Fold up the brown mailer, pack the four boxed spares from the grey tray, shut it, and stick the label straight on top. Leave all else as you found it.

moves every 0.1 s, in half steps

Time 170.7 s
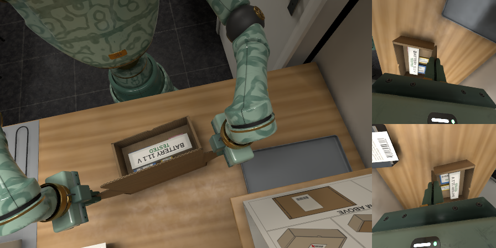C570 R433648254517598508464498593002e371615295 L512649283483598496534502406002e527615354

hold
R497498508498516500500e492510503 L495498508498484500500
R495498516498532500500 L493498514498470498500
R497498520498536500500 L491498517498464500500e514514521
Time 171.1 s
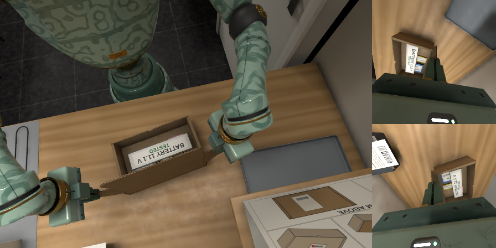C570 R432648256518598504479500598002e368617295 L511649285484598492547501412002e529616357

R497500520498536500500 L489500517498464500500
R499500518498538498500 L489500515498464500500
R501500518498538498500 L487500515498464500500
R501500518498536498500 L487498515496464504500
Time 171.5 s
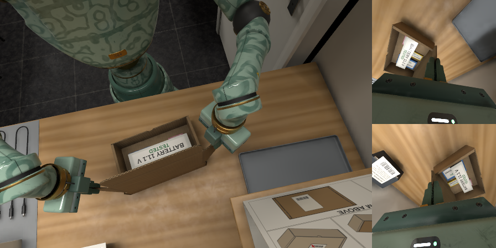C570 R432649260520598497507502600002e363618296 L509649288488598486570498428002e532619361

R501500518500534500500 L485498513494466506500
R503500518500534500500 L485498511489466509500
R503500518500534500500 L485498509485468511500
R505500516498534500500e498504502 L483498509483468511500
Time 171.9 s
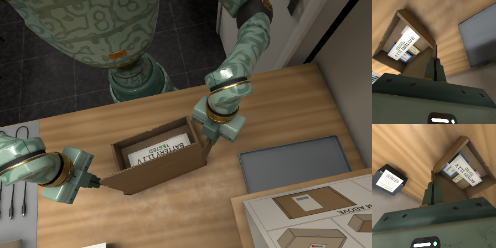C570 R432649263519598490532503595002e359619297 L507649290489596476586497449003e535621366

R505500516500534498500 L483498507483468511500e504530530
R505500516500534498500 L484498505481468511500
R505500514500534500500 L484498505481468509500
R507498515500532500500 L484498505479470508500
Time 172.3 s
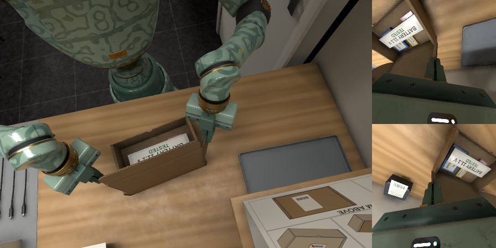C570 R433649266518597484555503583002e359619297 L504649291493592462596496472003e536626372

R509500515500532498500 L484498505479470508500
R509500515500534498500 L484498503479468506500
R509500513500534498500 L484496503480468504500
R509500511500532498500 L484498501480470504500
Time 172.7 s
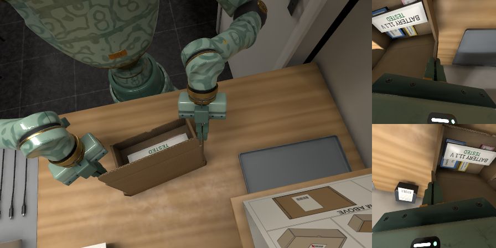C570 R435649269516597479575502566002e359618296 L501649292502586449600497498003e535631376

R509500513500532498500 L484498501480470504500
R509500513498532498500e516498499 L484498501478470502500
R509500511498532498500 L484498501478470500500
R511500511498532498500 L484498501478472500500
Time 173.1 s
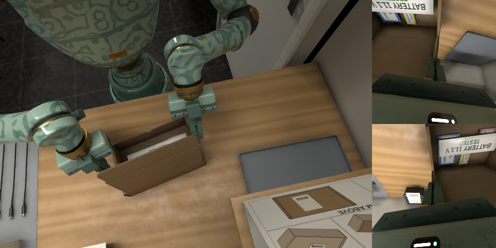C570 R437650271512596474589501546002e361618296 L498649292515578439597498522003e531636377

R509502513496528498500 L486500501476472498500
R507504515492524495500 L486502505474476496500
R503508518486520493500 L485504513472482494500
R498514524477510492500 L484510521469490492500
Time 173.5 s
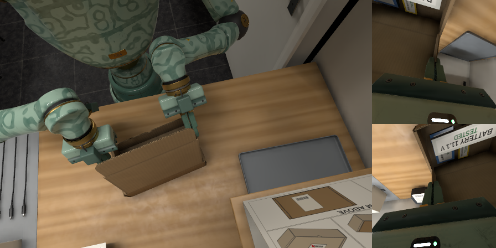C570 R438651275513592463596498529002e362619296 L496650294529565430592500539003e525643380

R492520529471502492500 L486518529465498489500
R492524531469500490500 L486522531465502489500
R492526527467498491500 L488524529465502489500
R490530525465496491500 L488528527465504487500
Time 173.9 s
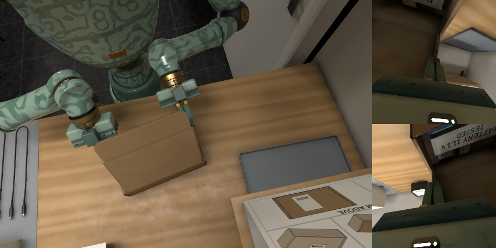C570 R436657280521578441595497530002e355627301 L494655300535540415592502539003e527646392

R490532523464496493500 L488530527467506485500e515500543
R490530521464494493500 L490530527467508485500e513498535
R491532519464494495500 L490534525469508486500e508502531
R493534516464496493500 L490536521469506486500e494508522
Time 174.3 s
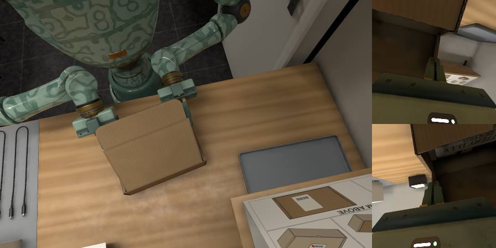C570 R434663285528558424594499533002e349633307 L492662305535513407594500535003e529646400

R495534514467498491500 L491534517469504488500e487512515
R497522510480500497500 L491524511482502495500
L494510506496502500500
hold
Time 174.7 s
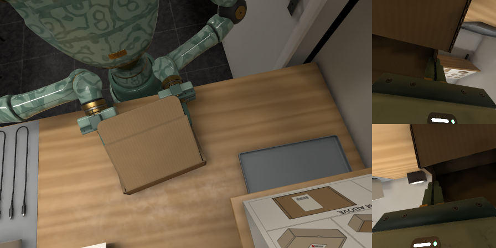C570 R433667286530547417594499534002e347636310 L492665306535500406594500535002e527649402

L498504504502504500500
hold
hold
R502500500500500504518
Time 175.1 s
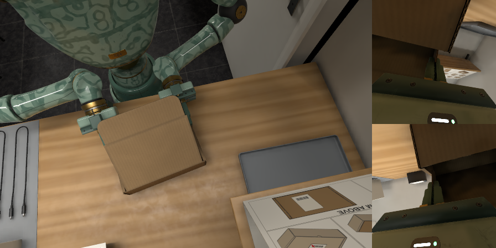C570 R433667286530547417594499534003e348636310 L492665306535500406594500535002e527648402

hold
L498504502
hold
R498498504
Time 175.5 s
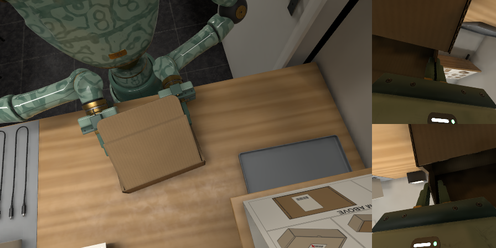C570 R433667286530547417594500534020e348637310 L491665307534500406594500534002e527648402

R490482525
R483468545502500500500
R478462530510496507497
R474464504515494513500e479478488
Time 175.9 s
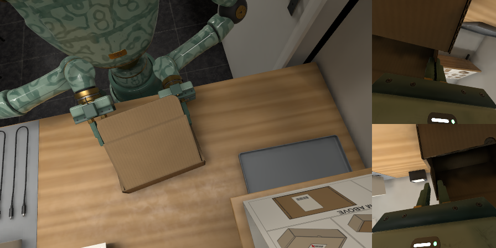C570 R430661293530551419594501535019e346638313 L491665307534500406594500534002e527648402

R472466478523492518497e474454472
R473466464529488520496e471440464
R477462462529488520500e477436464
R484456469529488520495e491438463
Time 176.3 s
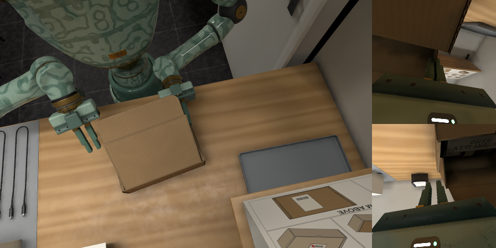C570 R424653286527571435589507545007e340627306 L491665307534500406594500534002e527648402

R513442485529488520500e532440454
R542428503529488520493e572436445
R559426518529488520500e594426445
R566438531529490520500
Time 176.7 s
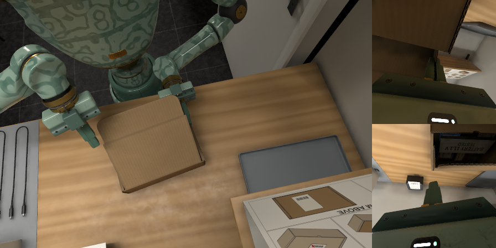C570 R433638287521586454583509555000e352612295 L491665307534500406594500534002e527648402

R575466546527490520500
R580494558525490518500
R583508566523490516500e608476500
R577510564521490514500e602488510
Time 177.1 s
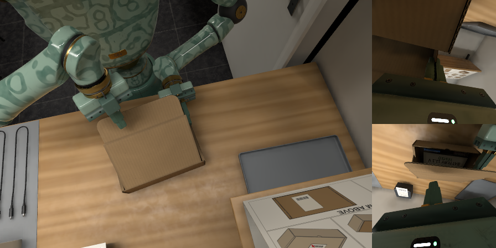C570 R451637300511595472577510563000e376601291 L491665307534500406594500534002e527648402

R547508540513494509500
R515502513
hold
hold
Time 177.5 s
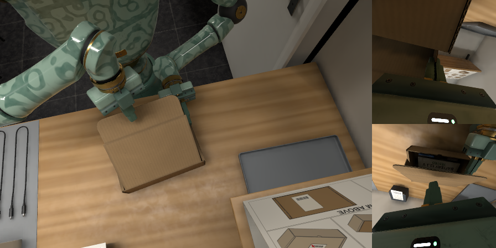C570 R455637303509597475576509564000e384600292 L491665307534500406594500534002e527649402

hold
hold
R495514510
R493528519
R490534521
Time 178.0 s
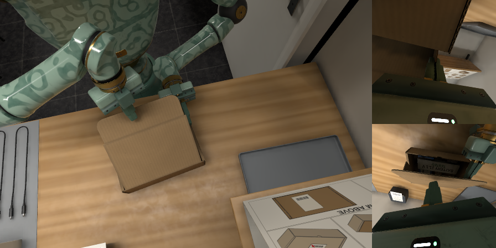C570 R454641306509597475576509564000e383602293 L491665307534500406594500534002e527649402

R493532519
R493536516
R495538510e495538510
R498540502
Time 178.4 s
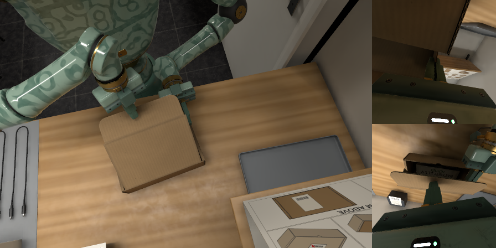C570 R453647309509596475576509564000e383608294 L491666307534500406594499534002e527649402

R500540498
R501536492
R501530490
R501520492
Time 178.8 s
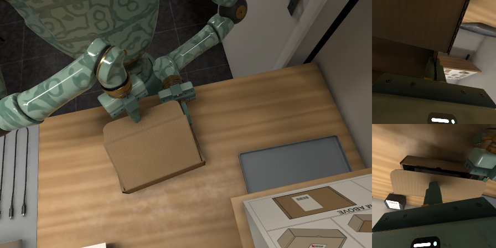C570 R453654308509597476576509565000e382614296 L491666307534500406594499534002e527648402

hold
hold
hold
L500498502500500502518
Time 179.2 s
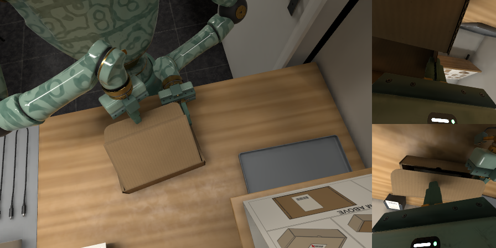C570 R453655308509596475576509565000e382614296 L491666307534500406594499534002e527648402

hold
hold
L500502500
R500502500 L493500518
